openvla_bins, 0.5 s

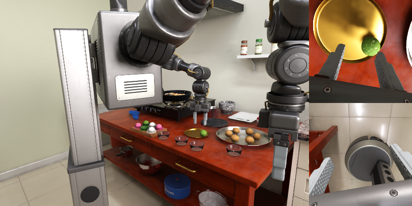R 273 128 424, 5 97 22, -56 21 -80, 92. L 268 114 1142, 3 98 21, 82 9 -56, 50. Base. Camera 451, -4 -98 -21

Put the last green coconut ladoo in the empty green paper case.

128 128 128 128 128 128 214 137 130 118 127 120 126 115 128 128 128
